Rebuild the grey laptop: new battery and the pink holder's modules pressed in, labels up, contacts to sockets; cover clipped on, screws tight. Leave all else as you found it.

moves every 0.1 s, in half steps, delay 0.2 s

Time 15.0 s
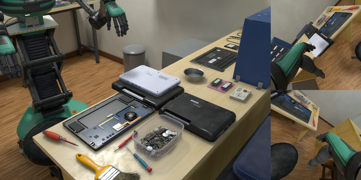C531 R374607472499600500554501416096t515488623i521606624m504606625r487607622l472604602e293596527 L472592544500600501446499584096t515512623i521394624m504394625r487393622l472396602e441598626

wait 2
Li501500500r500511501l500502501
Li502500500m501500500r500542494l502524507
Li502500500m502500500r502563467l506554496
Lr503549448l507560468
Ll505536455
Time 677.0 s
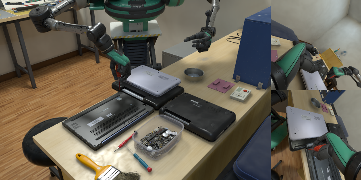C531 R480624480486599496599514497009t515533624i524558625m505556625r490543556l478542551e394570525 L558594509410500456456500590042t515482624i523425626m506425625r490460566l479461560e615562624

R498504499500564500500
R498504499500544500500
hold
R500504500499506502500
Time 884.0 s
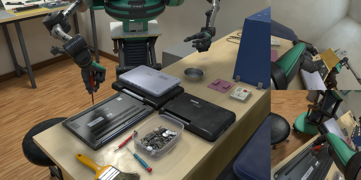C531 R455623455500599483535516592010t516533624i524558625m507556625r490543556l478542551e413572512 L558595508410500456456500590042t515482624i523425626m506425625r490460566l479461560e615562624

R500504500
R503508500
hold
R500502500
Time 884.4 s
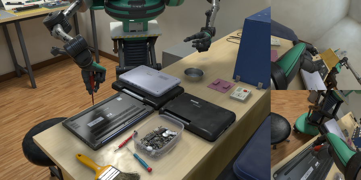C531 R455624455500599484534516593010t516533624i524558625m507556625r490543556l478542551e414572512 L558595508410500456456500590042t515482624i523425626m506425625r490460566l479461560e615562624

hold
hold
R500500500500508500500
R500502500500520500500
R500504500500534500500
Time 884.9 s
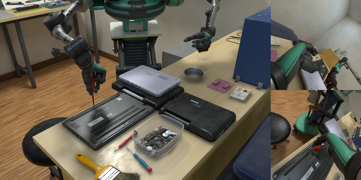C531 R455624455499599483535516592010t516533624i524558625m507556625r490543556l478542551e415572512 L558595509410500456456500590042t515482624i523425626m506425625r490460566l479461560e615562624

R498504499500546500500
R500504497500560500500
R500504497500576500500
R498504499500584500500
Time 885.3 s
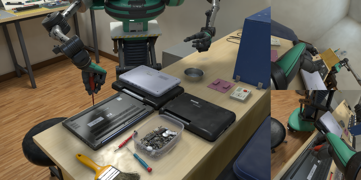C531 R455624454495599484559516579010t516533624i524558625m507556625r490543556l478542551e412574514 L558595509410500456456500590042t515482624i523425626m506425625r490460566l479461560e615562624

R498504499498584499500
R498504499498574499500
R497504500500560500500
R497504500501540498500
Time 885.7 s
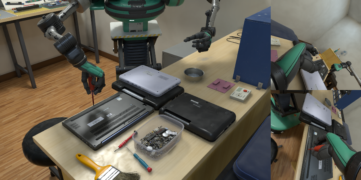C531 R455624454487598489593516533010t516533624i524558625m507556625r490543556l478542551e404577520 L558595509410500456456500590042t515482624i523425626m506425625r490460566l479461560e615562624

hold
R500504500500506500500
hold
hold
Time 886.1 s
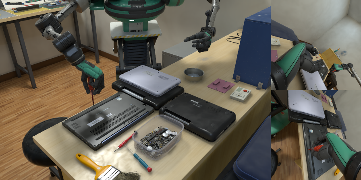C531 R454624454485599492598516510010t516533624i524558625m507556625r490543556l478542551e400578524 L558595509410500456456500590042t515482624i523425626m506425625r490460566l479461560e615562624

hold
R499506502500506500500
R500506500500518500500
R500504500500534500500
R498506499502548501500
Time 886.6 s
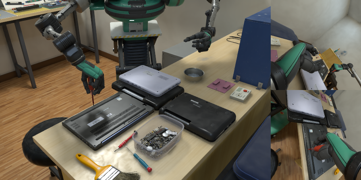C531 R454624454485599493598516508010t516533624i524558625m507556625r490543556l478542551e399578525 L558594509410500456456500590042t515482624i523425626m506425625r490460566l479461560e615562624

R498506499500560500500
R498504499500574500500
R497506500501580498500
R497506500501580498500
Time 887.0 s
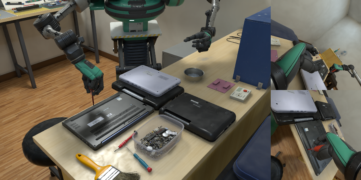C531 R454624454483598498596516476010t516532624i524558625m507556625r490543556l478542551e396578528 L558594509410500456456500590042t515482624i523425626m506425625r490460566l479461560e615562624

R498504499500572500500
R500506500500560500500
R500506500500542500500
hold
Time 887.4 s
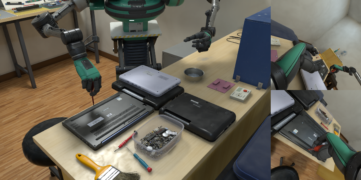C531 R454624454485599507568516429010t516532624i524558625m507556625r490543556l478542551e393579532 L558594509410500456456500590042t515482624i523425626m506425625r490460566l479461560e615562624

hold
hold
R502504501500508500500
R502504501500522500500
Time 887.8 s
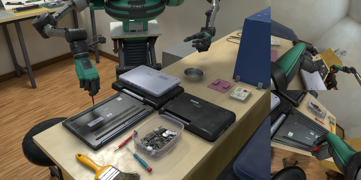C531 R454624454486599510554516417010t516532624i524558625m507556625r490543556l478542551e393579533 L558594509410500456456500590042t515482624i523425626m506425625r490460566l479461560e615562624

R500506503502536501500
R499506502503546500500
R499506502501560498500
R497506503500574500500
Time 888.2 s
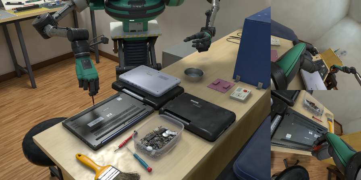C531 R454624454487599512541516410010t516532624i524558625m507556625r490543556l478542551e393580533 L558594509410500456456500590042t515482624i523425626m506425625r490460566l479461560e615562624

R499506504502582501500
R499506504502582501500
R497504503502574501500
R497504503502562501500
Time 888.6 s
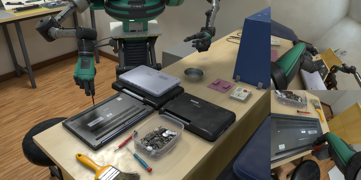C531 R453624454495599516493516401010t516532624i524558625m507556625r490543556l478542551e397584531 L558594509410500456456500590042t515482624i523425626m506425625r490460566l479461560e615562624

R500504503502542501500
R502504501502520501500
hold
hold
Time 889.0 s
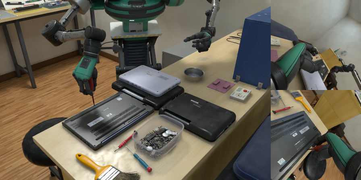C531 R453624455502599517452516414010t516532624i524558625m507556625r490543556l478542551e404587528 L558594509410500456456500590042t515482624i523425626m506425625r490460566l479461560e615562624

R499496502
R502490501500492500500
R503490500500454500500
R504494498500412500500
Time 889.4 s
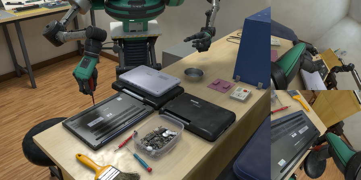C531 R453624455502598517450516415010t516532624i524558625m507556625r490543556l478542551e405587527 L558595508410500456456500590042t515482624i523425626m506425625r490460566l479461560e615562624

R503498500500390500500
R504498501500386500500
R506498502498386499500e463468517
R504498501498386499500
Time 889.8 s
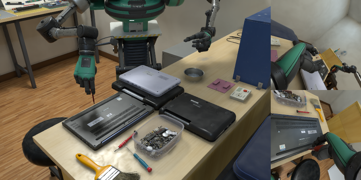C531 R454623455491598516509517402010t516532624i524558625m507556625r490543556l478542551e398584531 L558594509410500456456500590042t515482624i523425626m506425625r490460566l479461560e615562624

R503498503498384499500
R503500503501384498500
R503498503501386498500
R503498503501386498500
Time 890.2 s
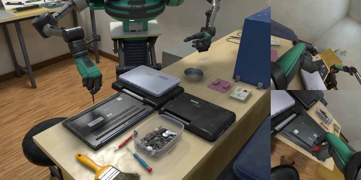C531 R454623455482598505578517440010t516532624i524558625m507556625r490543556l478542551e393579532 L558594509410500456456500590042t515482624i523425626m506425625r490460566l479461560e615562624

R503498503500386497500
R502500504500386500500
R499500504500386500500
R499500504500386500500
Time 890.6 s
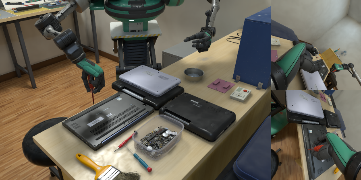C531 R455623455485598491597516518010t516532624i524558625m507556625r490543556l478542551e399578525 L558595508410500456456500590042t515482624i523425626m506425625r490460566l479461560e615562624

R499500504502386501500
R497500503500394503500e547472458
R499500502500432503500
R499498502500474503500
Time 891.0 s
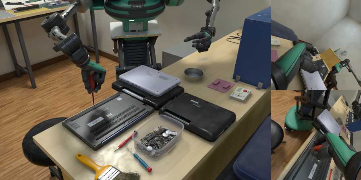C531 R455623455497598483553516583010t516532624i524558625m507556625r490543556l478542551e410576516 L558595508410500456456500590042t515482624i523425626m506425625r490460566l479461560e615562624

hold
hold
R500504497
R500508497500500500500
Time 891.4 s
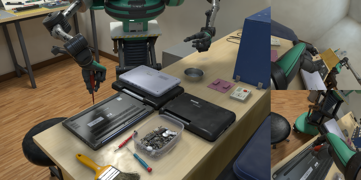C531 R455623455500598482535516592010t516532624i524558625m507556625r490543556l478542551e413573512 L558594508410500456456500590042t515482624i523425626m506425625r490460566l479461560e615562624

R498506499
hold
hold
R500500500
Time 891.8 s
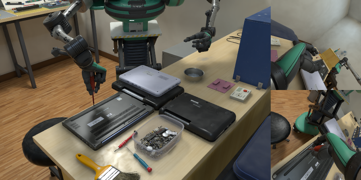C531 R455624455500598483535516592010t516532624i524558625m507556625r490543556l478542551e414573512 L558595508410500456456500590042t515482624i523425626m506425625r490460566l479461560e615562624

R500500500500502500500
R500502500500514500500
R501504498500528500500
R501504498500540500500m499497499
R501504498500552500500
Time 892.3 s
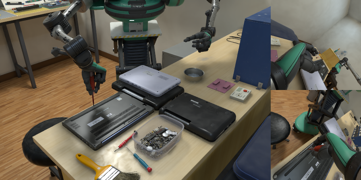C531 R455624455499598482538517591010t516532624i524558625m507556625r490543556l478542551e413573513 L558595508410500456456500590042t515482624i523425626m506425625r490460566l479461560e615562624

R501504498501568498500
R501506498501580498500
R500504497500584500500
R500504497500580500500
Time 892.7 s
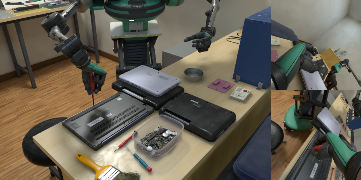C531 R455624455493598484569517571010t516533624i524558625m506556625r490543556l478542551e409576516 L558595509410500456456500590042t515482624i523425626m506425625r490460566l479461560e615562624

R498504499500568497500
R500504500500552497500
R500504500500530500500
hold
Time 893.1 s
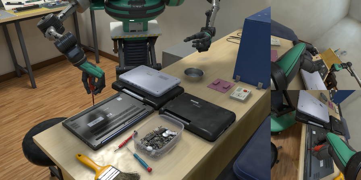C531 R455624454485598490596517523009t516533624i524558625m506556625r490543556l478542551e402578523 L558595509410500456456500590042t515482624i523425626m506425625r490460566l479461560e615562624

hold
hold
R499506502501508498500
R499504502501520498500
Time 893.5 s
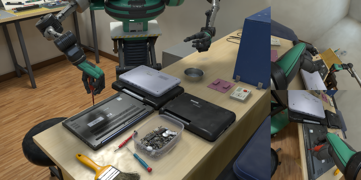C531 R455624454484598492598517510009t516533624i524558625m506556625r490543556l478542551e400579524 L558595509410500456456500590042t515482624i523425626m506425625r490460566l479461560e615562624

R500504500500534500500
R500506500502548501500
R498506499503562500500
R498506499501574498500
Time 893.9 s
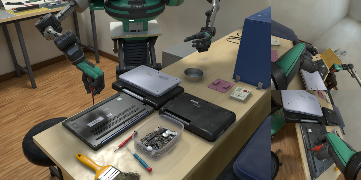C531 R455624454483598494599516497009t516533624i524558625m506556625r490543556l478542551e398579526 L558595509410500456456500590042t515482624i523425626m506425625r490460566l479461560e615562624

R497504497500580500500
R498506499502582501500
R498506499501574498500
R498506499501562498500
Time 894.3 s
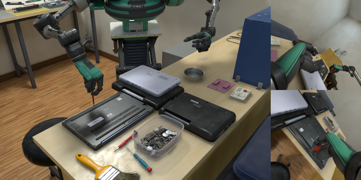C531 R454624454482598503585517450010t515533624i524558625m506556625r490543556l478542551e394579531 L558594509410500456456500590042t515482624i523425626m506425625r490460566l479461560e615562624

R500506500500542500500
hold
hold
hold
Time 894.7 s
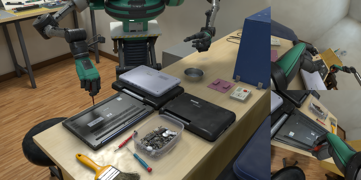C531 R454624454486598510555517418009t515533624i524558625m506556625r490543556l478542551e394580532 L558594509410500456456500590042t515482624i523425626m506425625r490460566l479461560e615562624

R499506502501508498500
R499506502501522498500
R499504502502536501500
R499506502502546501500
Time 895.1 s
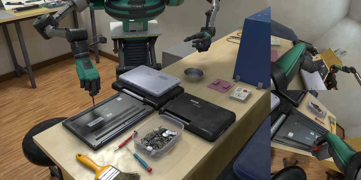C531 R454624454486598511552516416009t515533624i524558625m506556625r490543556l478542551e394580533 L558594509410500456456500590042t515482624i523425626m506425625r490460566l479461560e615562624

R499506502500560500500
R497506503501574498500
R496504502503582500500t504517494
R496504502502584501500
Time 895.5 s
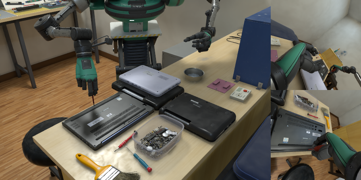C531 R454624454490598515522517404009t515533624i524558625m506556625r490543556l478542551e395582532 L558594509410500456456500590042t515482624i523425626m506425625r490460566l479461560e615562624

R497506503502576501500
R497506503502562501500
R499506502502542501500
hold
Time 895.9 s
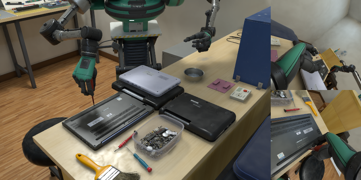C531 R453624454500598518466517407009t516533624i524558625m506556625r490543556l478542551e402587529 L558594509410500456456500590042t515482624i523425626m506425625r490460566l479461560e615562624

hold
hold
R502496501
R502488501500494500500
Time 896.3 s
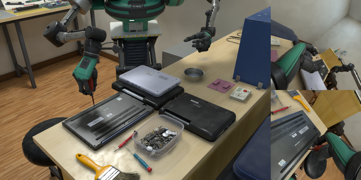C531 R453624454503598518450517415009t516533624i524558625m506556625r490543556l478542551e405588527 L558594509410500456456500590042t515482624i523425626m506425625r490460566l479461560e615562624

R503488500500456500500
R503494500500412500500t502514495m500498499
R504498501500390500500t502512497i498491497m500499500
R503498503500386500500t502514496
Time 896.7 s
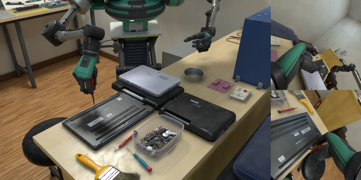C531 R454623454499598519469517406009t516533624i524559626m506556625r490543556l478542551e404587528 L558595508410500456456500590042t515482624i523425626m506425625r490460566l479461560e615562624

R506498502498386499500t502516495i497490496m500497499
R506498502500386497500i497489496
R503498503500386497500
R502498504498384499500
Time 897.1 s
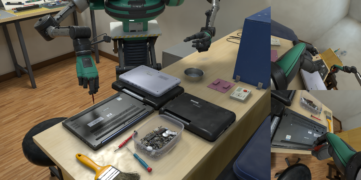C531 R454623454485598512547518414010t516533624i524559626m506556625r490543556l478542551e395582532 L558594509410500456456500590042t515482624i523425626m506425625r490460566l479461560e615562624

R502500504498384499500
R503500503500386497500
R500498503501386498500
R500498503500386500500
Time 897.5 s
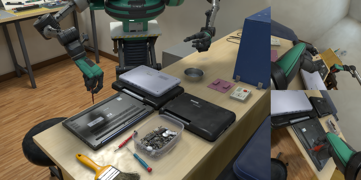C531 R454623455481598498596518477010t516533624i523559626m506556625r490543556l478542551e396580530 L558594509410500456456500590042t515482624i523425626m506425625r490460566l479461560e615562624

R500500503500386500500
R497500503500386500500
R497500503500386500500e550474453
R497500503502394501500e542462457
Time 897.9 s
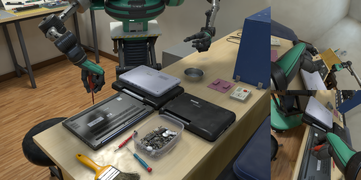C531 R455623455490598485582516555010t516533624i523559626m506556625r490543556l478542551e405578520 L558594508410500456456500590042t515482624i523425626m506425625r490460566l479461560e615562624

R497500500502432501500
R497498500502474501500
hold
R500500500
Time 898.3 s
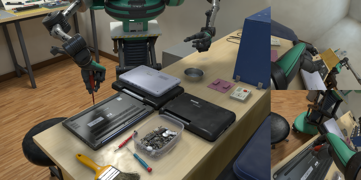C531 R455623455501598483535516592010t516533624i523559626m506556625r490543556l478542551e413573513 L558595508410500456456500590042t515482624i523425626m506425625r490460566l479461560e615562624

hold
R500506500
R499510502
R499508502
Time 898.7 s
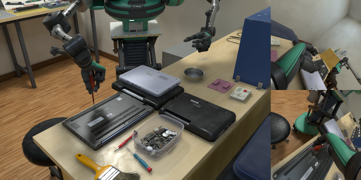C531 R455623455501599483535516592010t516533624i523559626m506556625r490543556l478542551e414572512 L558595508410500456456500590042t515482624i523425626m506425625r490460566l479461560e615562624

hold
hold
R500502500500508500500t501516494i498490496
R498502499500520500500
R498504499500534500500
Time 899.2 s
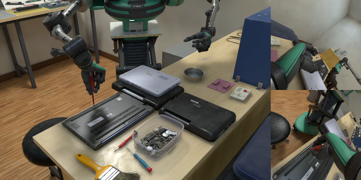C531 R455624455501599483535516592010t516533624i523559626m506556625r490543556l478542551e414573512 L558595509410500456456500590042t515482624i523425626m506425625r490460566l479461560e615562624

R501504498500546500500
R501502498500560500500
R501504498500576500500
R500504500500584500500
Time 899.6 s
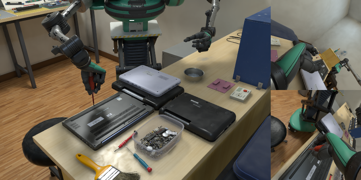C531 R455624455497599483555516582010t515533624i523559625m506556625r490543556l478542551e411574514 L558594509410500456456500590042t515482624i523425626m506425625r490460566l479461560e615562624

R500504500500582500500
R498504499498574499500
R498504499498562499500
R500504500501542498500
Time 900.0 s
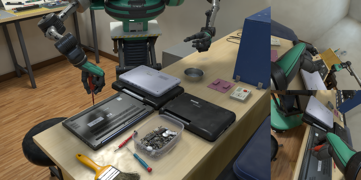C531 R455624455488598487590517540010t515533624i523559625m506556625r490543556l478542551e403577521 L558595509410500456456500590042t515482624i523425626m506425625r490460566l479461560e615562624

hold
hold
hold
R497504500500508500500
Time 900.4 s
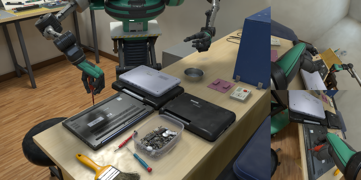C531 R455624455485598491598516511010t515533624i523558625m506556625r490543556l478542551e399578525 L558594509410500456456500590042t515482624i523425626m506425625r490460566l479461560e615562624

R497504500500522500500
R498504499500536500500
R500504497500548500500
R500504497500562500500
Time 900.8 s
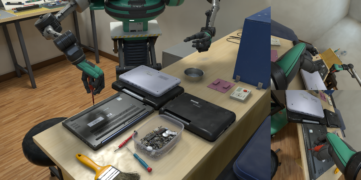C531 R455624455484598492599516504010t515533624i523559625m506556625r490543556l478542551e398578526 L558595509410500456456500590042t515482624i523425626m506425625r490460566l479461560e615562624

R500504497500574500500
R500504497500580500500
R498504496500582500500
R498504496501574498500
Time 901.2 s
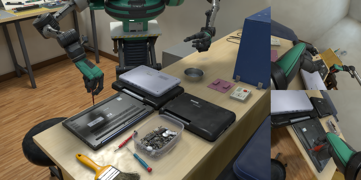C531 R455624454482598499591516463010t515533624i523558625m506556625r490543556l478542551e395579530 L558594509410500456456500590042t515482624i523425626m506425625r490460566l479461560e615562624

R498504499501562498500
R498504499500542500500
hold
R500504500500506500500
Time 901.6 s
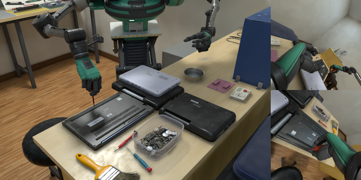C531 R454624454485598509560516422010t515533624i523558625m506556625r490543556l478542551e393579533 L558594509410500456456500590042t515482624i523425626m506425625r490460566l479461560e615562624

hold
hold
R500504500500506500500
R500504500500520500500
